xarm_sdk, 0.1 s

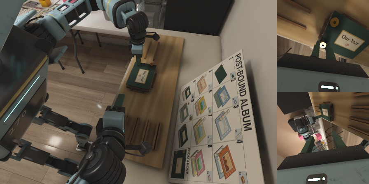R 471 41 1019, -13 90 -41, -1 -41 -91, 60. L 445 395 881, -1 0 -100, 13 -99 -1, 20. Camera 589 -180 1436, -15 56 -81, 98 21 -4
right.set_servo_cartesian([471.2, 41.0, 1019.4, -114.3, 3.6, 6.7])
right.set_gripper_position(464)
left.set_servo_cartesian([445.2, 395.1, 880.8, -179.7, 0.6, 7.4])
left.set_gripper_position(152)

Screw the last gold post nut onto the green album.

right.set_servo_cartesian([471.5, 41.2, 1019.5, -114.3, 3.6, 6.7])
left.set_servo_cartesian([446.1, 395.7, 879.8, -180.0, 0.9, -18.1])
left.set_gripper_position(229)
